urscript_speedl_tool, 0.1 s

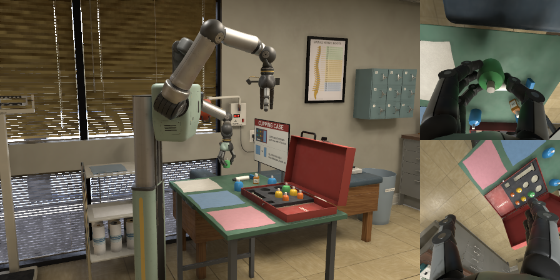R 260 98 1609, 0 100 0, 17 0 98, 126, tips 0 -75 145, 23 74 147, 0 74 147, -23 74 147. L 113 520 2322, 0 100 2, 93 -1 37, 42, tips 0 31 145, 23 -21 147, 0 -29 147, -23 -13 146. Base. Camera 631, 0 15 99, 100 0 0

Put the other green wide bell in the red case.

speedl(in_tool([0.000, 0.000, 0.000, 0.00, 0.00, 0.00]), a=5) # right
rq_move(0) # right
set_thumb([0.000, 0.000, 0.000]) # right
set_index([0.000, 0.000, 0.000]) # right
set_middle([0.000, 0.000, 0.000]) # right
set_ring([0.000, 0.000, 0.000]) # right
speedl(in_tool([-0.083, 0.015, -0.070, 0.00, 0.00, 0.00]), a=5) # left
rq_move(199) # left
set_thumb([0.000, 0.000, 0.000]) # left
set_index([0.000, 0.000, 0.000]) # left
set_middle([0.000, 0.000, 0.000]) # left
set_ring([0.000, 0.000, 0.000]) # left
set_base([0.000, 0.000, 0.00])
